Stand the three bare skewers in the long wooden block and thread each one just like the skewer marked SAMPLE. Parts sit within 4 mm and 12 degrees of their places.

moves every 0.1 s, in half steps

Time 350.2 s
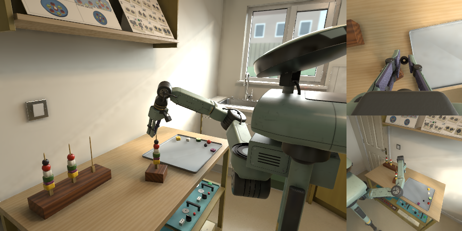C515 R469589501474593524566500575020e570569486

R416460439499494502500
R418464440499492502500
R418466440502492501500
R416468439502494501500
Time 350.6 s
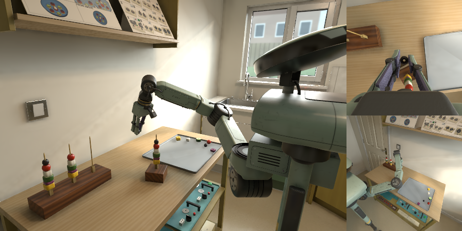C515 R451581488473593523562500578020e553561483

R411468435500494503500
R414474437500494503500
R414474437502494501500
R414478437502494501500
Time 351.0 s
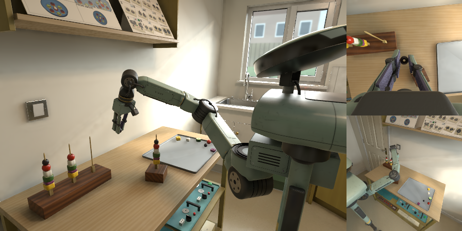C515 R435576476471593522560500580020e534555476

R413480436502494501500
R412484438500492503500
R410486436500492503500
R410490436502494501500
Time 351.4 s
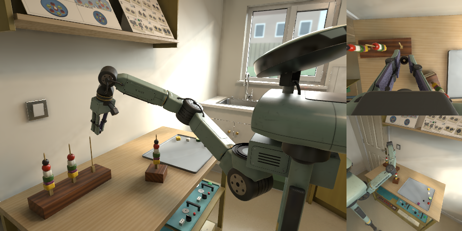C515 R414572460470593520555500583020e515553464

R411492435502494501500
R411494435500494503500
R415496440502494504500
R432500454
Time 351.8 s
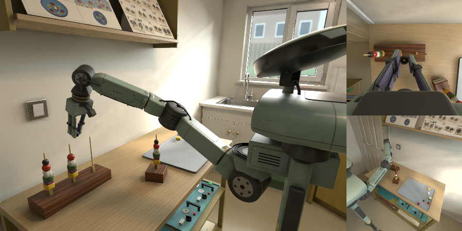C515 R397570448469593519552500585020e498552446

R454502468502496501500
R477502487
hold
hold
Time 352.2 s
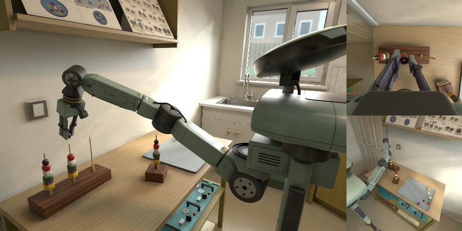C515 R391571444468593519550500586020e492553438

hold
hold
R500518500
R500536500
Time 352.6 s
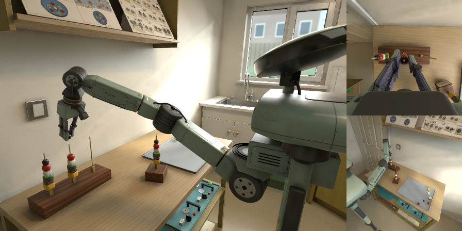C515 R391573444468593519550500586020e492553439

R500542500
R500536500
R500542500
R500550500
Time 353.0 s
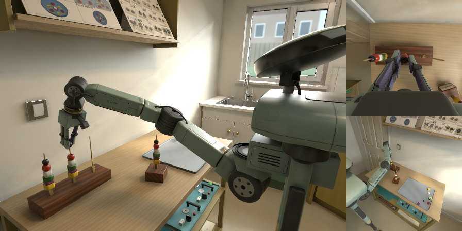C515 R391582444468593519550500586020e494557445

R500550500
R500540500
R502522501
R500508500
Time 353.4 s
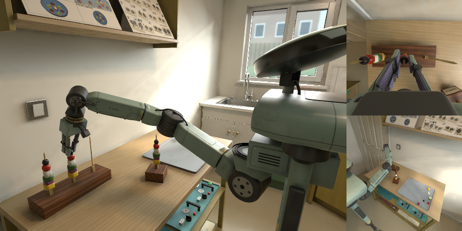C515 R391589444468593519550500586020e495561449

hold
hold
hold
R500500500500500500514
hold
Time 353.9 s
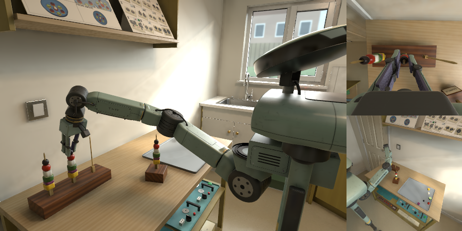C515 R391589444468593519550500586020e495561449

hold
hold
hold
hold
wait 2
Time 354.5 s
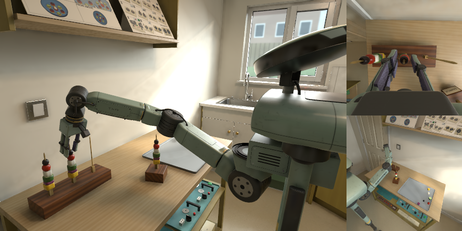C515 R391589444468593519550500586034e495561449

R521496489500502500500e514502518
R545490475500504500500
R572484467502506501500
R591482472500508500500
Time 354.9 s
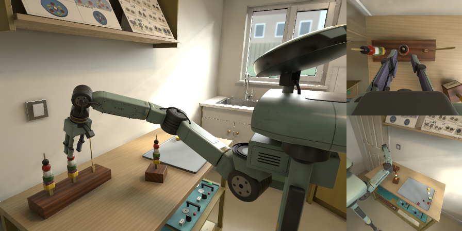C515 R397588440468593520552500585034e500559455

R593486512500512500500
R582490557498514499510
R575496582498516499500
R570496591498516499500
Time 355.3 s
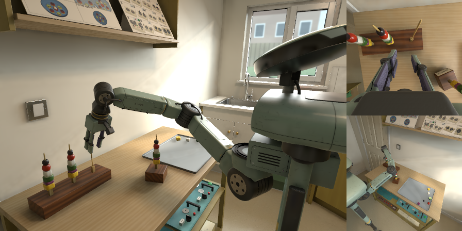C515 R418585448469592524561500579039e516557468

R565496592500516500500
R565496595500516500500
R566498593501516498500e565508534
R566498593501516498500
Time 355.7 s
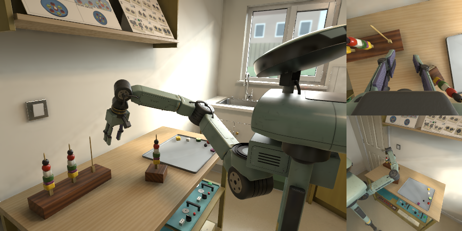C515 R432584468471592527569500572044e531558476

R566498591500516500500
R566498591500516500500
R568504592501518498500
R569508590501518498500
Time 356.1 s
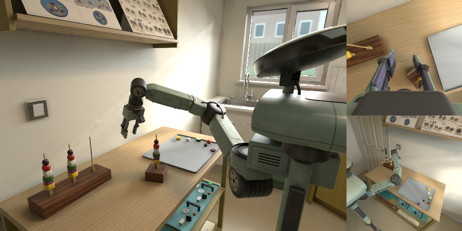C515 R447584488475592531578500563044e546559481

R569512587500516500500
R571516587502516501500
R571520584503516500500
R572526583501518498500
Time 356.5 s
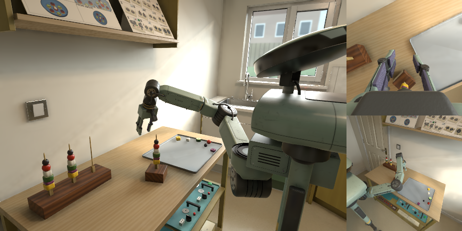C515 R462588506478591534585500553044e560562484

R572530580500518500500e557526509
R573534578502516501500e558530508
R573538573503516500500e556528503
R577544574501518498500
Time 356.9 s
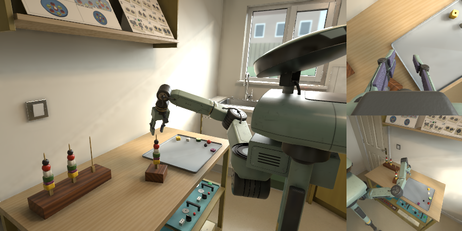C515 R478595523483591537591500542044e573568486

R573546568500516500500
R575552567502516501500
R573554563503516500500
R571556562501516498500
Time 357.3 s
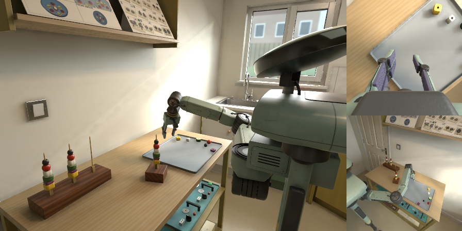C515 R494606537487591540595500531044e584574485

R574560561500516500500
R571558556502516501500
R555544543503512500500
R536530529501508498500
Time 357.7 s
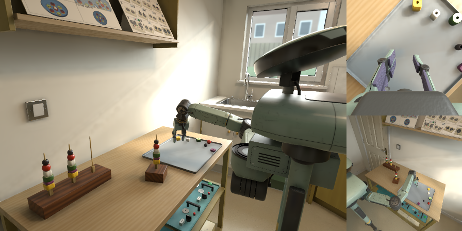C515 R508618549491591541598500520044e592580484

R519516515
hold
R500500500
hold
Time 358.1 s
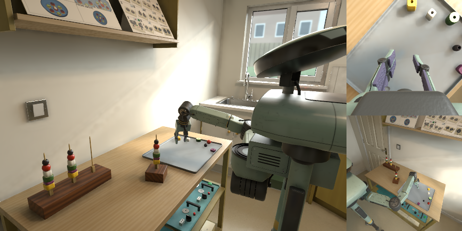C515 R510620551492591542598500519044e593581484

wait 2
B501499500
B505493500
B510485500
B516477501
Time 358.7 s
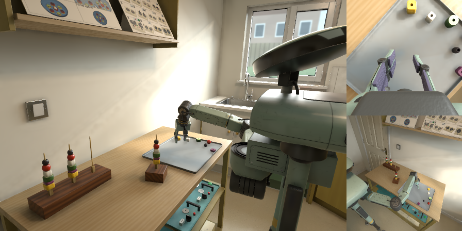C515 R510619553492590542598500519044e593581487

B520470501
B523465501
B525462500
B527461501
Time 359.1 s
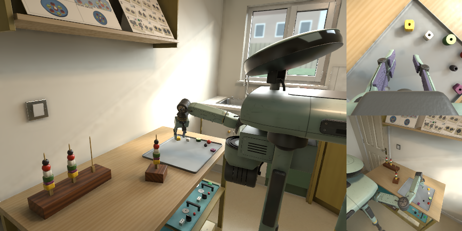C515 R509619569492591542598500519044e592581504

B526462501
B525464501
B522468500
B518473500
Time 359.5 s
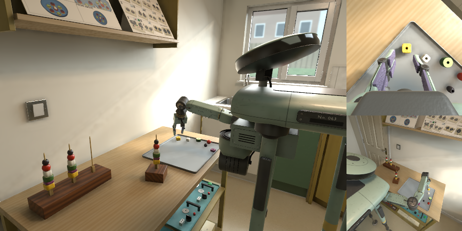C515 R507620590492591541598500519044e590581523

B513481501
B508488501
hold
hold
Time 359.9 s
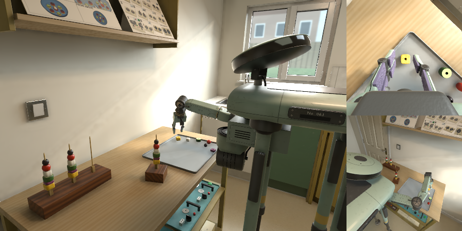C515 R506620597492591541598500519044e590581530

B500500500
E511508
E533524
E556541
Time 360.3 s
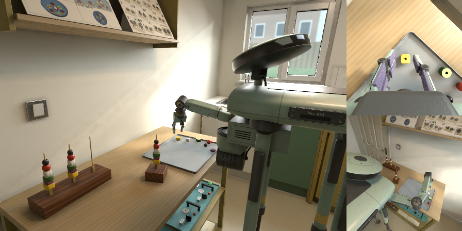C515 R506620597492591541598500519044e590581530

E564546
E549535
hold
hold
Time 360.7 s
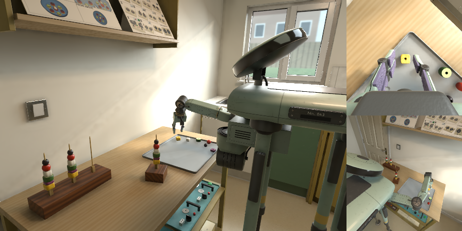C515 R506620597492591542598500519044e590581530

hold
hold
hold
hold
R503516500
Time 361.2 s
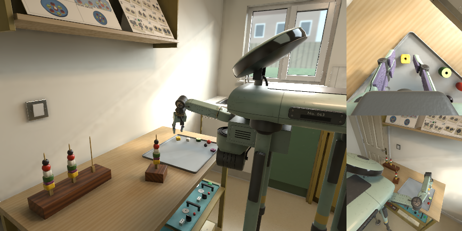C515 R506620597492591542598500519044e590581530

R506534501
R506548501
R503550500
R502546499
